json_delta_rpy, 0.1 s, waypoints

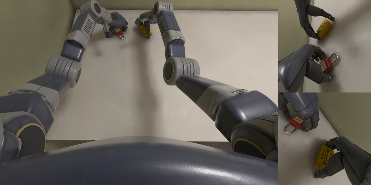R 715 -33 19, 3 1 -100, 90 44 3, 90, tips 15 -5 124, 21 99 126, 4 100 125, -13 101 122, -28 101 104. L 708 120 17, 26 13 -96, -46 89 0, 56, tips 15 -12 124, 21 -82 125, 4 -83 125, -13 -83 122, -27 -84 109. Base. Head 0 69. Camera 91 1 632, 36 0 -93, 0 -100 0

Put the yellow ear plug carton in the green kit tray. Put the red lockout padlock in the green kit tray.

{"right": {"position": {"x": -0.6, "y": -0.3, "z": 0.7}, "grip": 0.70, "thumb": {"thumb_x": 0.0, "thumb_y": 11.8, "thumb_z": 0.0}, "index": {"index_x": 0.0, "index_y": -11.9, "index_z": -0.1}, "middle": {"middle_x": 0.0, "middle_y": -12.5, "middle_z": 0.0}, "ring": {"ring_x": 0.0, "ring_y": -10.7, "ring_z": -0.5}, "little": {"little_x": 0.5, "little_y": -8.1, "little_z": 3.6}}, "left": {"position": {"x": 0.5, "y": -0.2, "z": 0.3}, "grip": 0.35, "thumb": {"thumb_x": 0.0, "thumb_y": -11.8, "thumb_z": 0.0}, "index": {"index_x": 0.0, "index_y": 12.9, "index_z": 0.0}, "middle": {"middle_x": 0.0, "middle_y": 12.5, "middle_z": 0.0}, "ring": {"ring_x": 0.0, "ring_y": 12.5, "ring_z": 0.0}, "little": {"little_x": 0.0, "little_y": 11.4, "little_z": 0.0}}, "base": {"forward": -0.2, "left": -0.6, "turn_left": 0.0}, "head": {"pan": 0.2, "tilt": -0.2}}
